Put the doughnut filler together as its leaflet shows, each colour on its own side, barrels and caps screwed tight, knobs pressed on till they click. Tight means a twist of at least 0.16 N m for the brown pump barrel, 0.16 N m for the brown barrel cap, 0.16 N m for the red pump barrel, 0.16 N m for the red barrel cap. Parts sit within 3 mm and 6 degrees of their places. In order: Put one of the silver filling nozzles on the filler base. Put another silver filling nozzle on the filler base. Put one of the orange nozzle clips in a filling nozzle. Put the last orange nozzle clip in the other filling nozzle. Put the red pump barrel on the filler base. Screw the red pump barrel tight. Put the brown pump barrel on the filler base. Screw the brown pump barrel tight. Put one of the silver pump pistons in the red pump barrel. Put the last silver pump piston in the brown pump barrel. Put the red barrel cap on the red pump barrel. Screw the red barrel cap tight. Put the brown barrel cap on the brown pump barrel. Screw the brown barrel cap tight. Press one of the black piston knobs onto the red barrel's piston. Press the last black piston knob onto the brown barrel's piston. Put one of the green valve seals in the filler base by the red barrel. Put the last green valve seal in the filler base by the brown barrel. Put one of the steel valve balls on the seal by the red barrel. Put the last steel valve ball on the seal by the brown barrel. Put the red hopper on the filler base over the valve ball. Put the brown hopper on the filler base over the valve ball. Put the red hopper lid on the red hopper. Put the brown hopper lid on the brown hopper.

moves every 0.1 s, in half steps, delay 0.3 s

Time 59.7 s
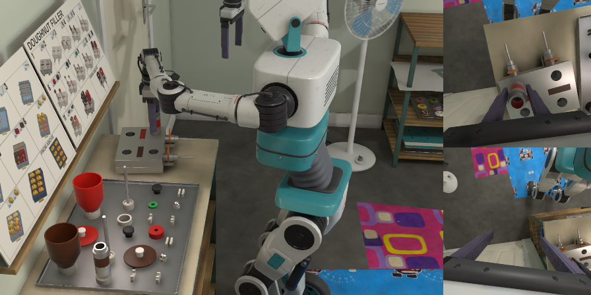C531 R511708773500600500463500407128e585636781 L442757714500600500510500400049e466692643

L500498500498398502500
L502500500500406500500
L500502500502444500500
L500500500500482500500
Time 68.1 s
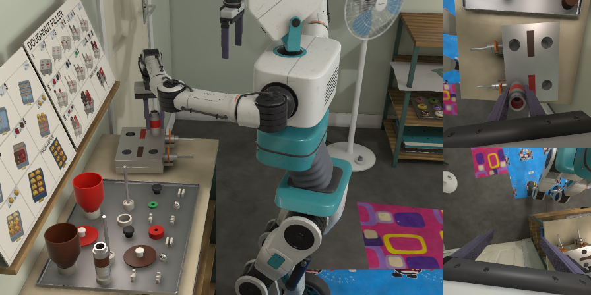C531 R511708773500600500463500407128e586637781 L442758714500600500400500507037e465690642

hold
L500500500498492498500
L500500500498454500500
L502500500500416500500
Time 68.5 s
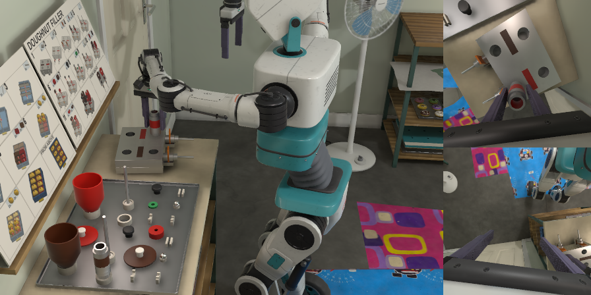C531 R511708773500600500463500407128e586636781 L442758714500600500405500533049e465691643

L502500500500402500500e500500498
L500500500500400500500
L500500500500400500500
L500500498500398500500e498502500
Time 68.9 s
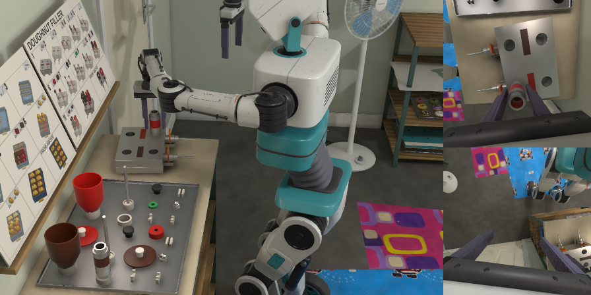C531 R511708773500600500463500407128e585636781 L442758714500600500402500480049e466691643

L500500500500398500500
L500500500500398500500
L500502500498398500500e502498500
L500500500498400500500
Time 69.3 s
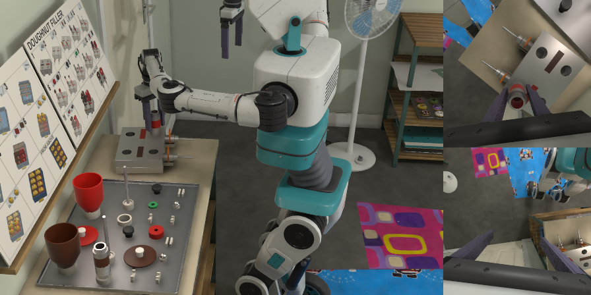C531 R511708773500600500463500407128e585636781 L442758714500600500445500417049e466691643

L500498500500400500500
L500500500500398502500
L500502500500398500500
L500500502500400500500e502502500
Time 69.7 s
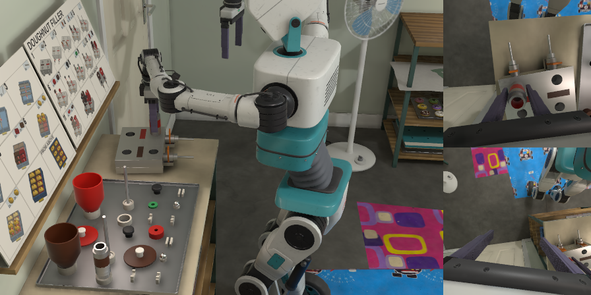C531 R511708773500600500463500407128e586637781 L442758714500600500520499402049e466692643

L500500500500400500500
L500500500500406502500
L500500500500442500500
L502500500500480500500
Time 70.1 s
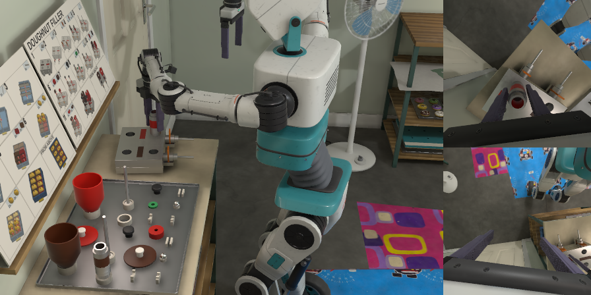C531 R511708773500600500463500407128e585636781 L442758714500600500577499437049e466693643

hold
L500500500500502500460
L498500500500502500460
L500500500500500500460
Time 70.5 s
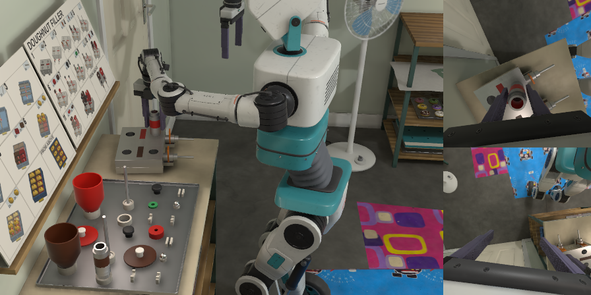C531 R511708773500600500463500407128e585636781 L442758714500600499595500469049e466694643

hold
L500500500500500500460
L500500500500500500490
L500500500500500500490
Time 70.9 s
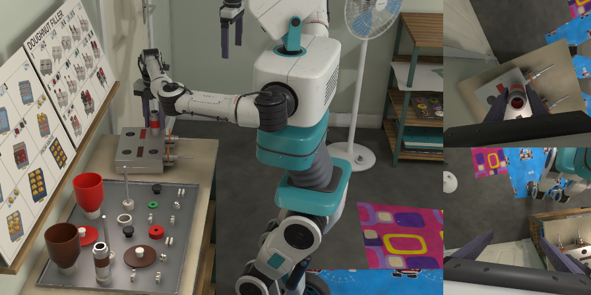C531 R511708773500600500463500407128e585636781 L442758714500600500595500468038e466694643

L500500500500500500490
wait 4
L500500500500544500500e498490498
L500500500500588500500
L500500500500600500500
L500500500500602498500
L500500500500602498500
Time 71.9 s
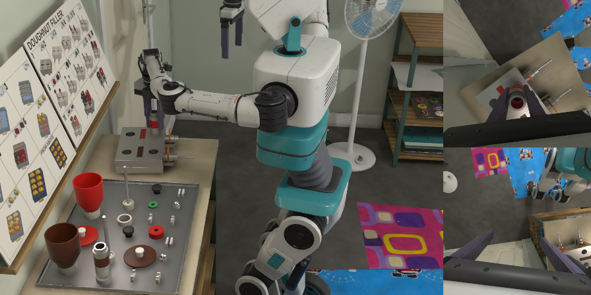C531 R511708773500600500463500407128e585636781 L442758714500600499585500447038e466693643

L500500500500602498500e500492500
L500500500500602498500
L500500500500600498500
L500500500500600498500
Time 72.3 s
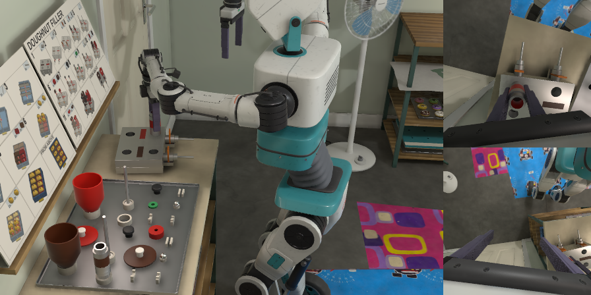C531 R511708773500600500463500407128e585636781 L442758714500600500522500403038e466693643

L500500500500602500500
L500500500500602500500e500494504
L500500500500602498500
L500500500500602498500
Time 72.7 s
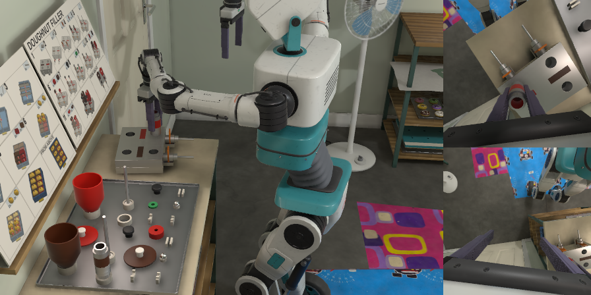C531 R511708773500600500463500407128e585636781 L442758714500600500447500415038e466692643

L500500500500602498500
L500500500500602498500e500494504
L500500500500594498514
L500500500500556498512
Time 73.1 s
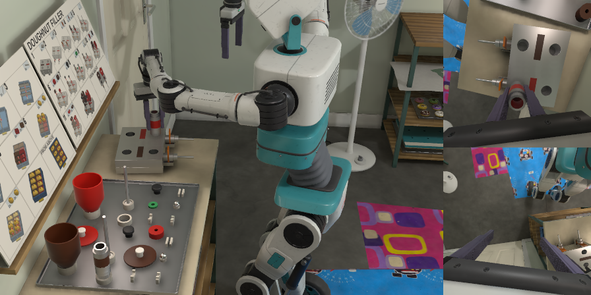C531 R511708773500600500463500407128e585635781 L442758714500600500402500478037e466691643

L500500500500518500500
hold
hold
hold
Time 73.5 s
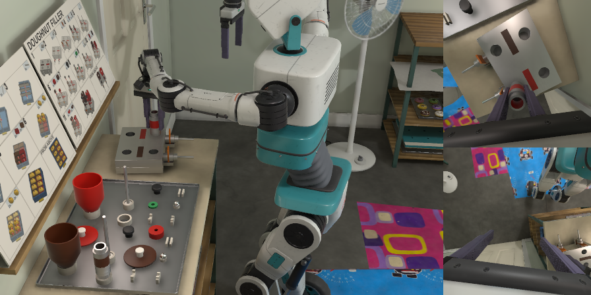C531 R511708773500600500463500407128e585636781 L442758714500600500405500532038e466691643

L500500500500494498500
L500500500500458498500
L502500500498418500500
L502500500498400500500e502500502
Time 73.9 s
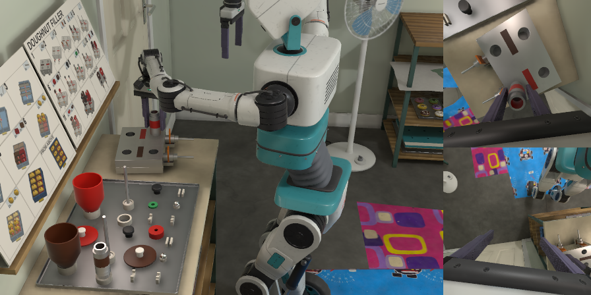C531 R511708773500600500463500407128e585636781 L442758714500600500405500532049e466691643

L500500500500398500500
L498500500500398502500
L500500500500400500500e498496500
L502500500500400500500
